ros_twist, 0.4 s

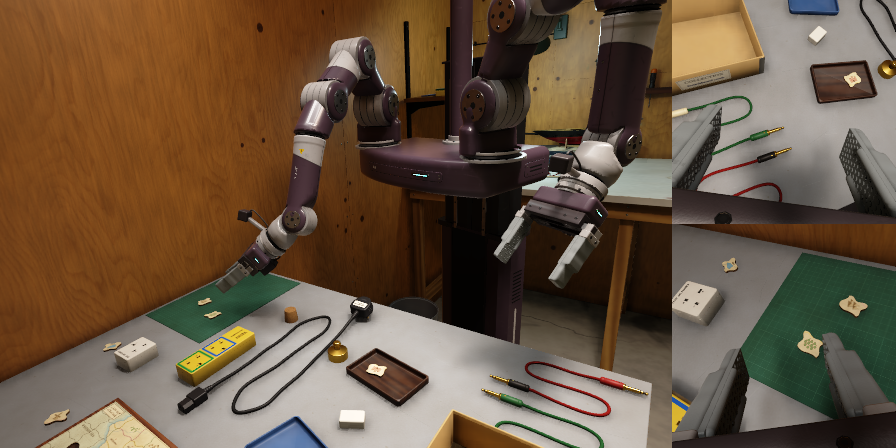R 552 -143 111, 66 -48 -59, -60 -80 -2, 60. L 238 397 226, 67 -11 -73, -15 -99 1, 94. Base. Camera 779 734 504, -49 -81 -31, -84 54 -9

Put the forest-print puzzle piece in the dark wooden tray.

right_twist: {linear: {x: 0.028, y: -0.071, z: -0.012}, angular: {x: 0.00, y: 0.00, z: -0.25}}
right_gripper: {position: 0.063}
left_twist: {linear: {x: 0.001, y: 0.000, z: 0.000}, angular: {x: 0.00, y: 0.00, z: 0.00}}
left_gripper: {position: 0.094}
cmd_vel: {linear: {x: 0.000, y: 0.000}, angular: {z: 0.000}}
